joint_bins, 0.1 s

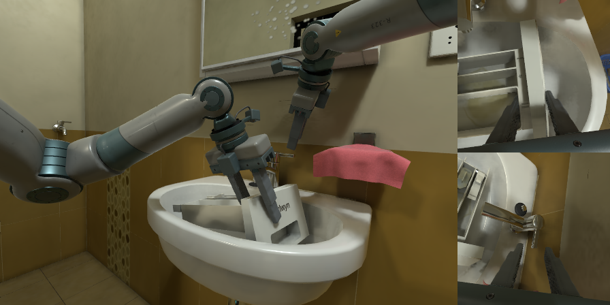R joints 90 6 -86 68 -113 59 -31, 828 125 292, 53 35 -77, 82 2 57, 42. L joints 44 29 -44 114 45 -95 55, 634 114 133, 38 -25 -89, -7 -97 24, 45. Torso joints 662. Camera 235 -76 299, 81 58 -9, 59 -81 4

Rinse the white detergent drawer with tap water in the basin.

128 128 128 128 128 128 128 83 134 129 132 122 145 123 118 71 128
